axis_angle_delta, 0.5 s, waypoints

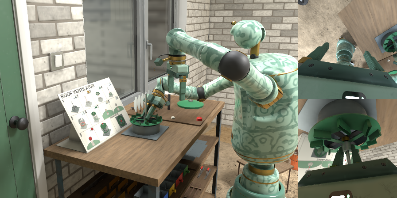R 602 -77 89, 41 53 -75, -80 61 0, 24. L 422 260 314, 0 0 -100, 43 -90 0, 110. Base. Camera 358 1395 621, 15 -95 -28, -99 -15 0

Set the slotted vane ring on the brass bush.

right position: 0.0 0.0 -0.4; rotation: -0.10 0.98 0.18 0.3; gripper: 0.0
left position: -0.1 0.0 0.0; rotation: -0.38 -0.21 -0.90 0.7
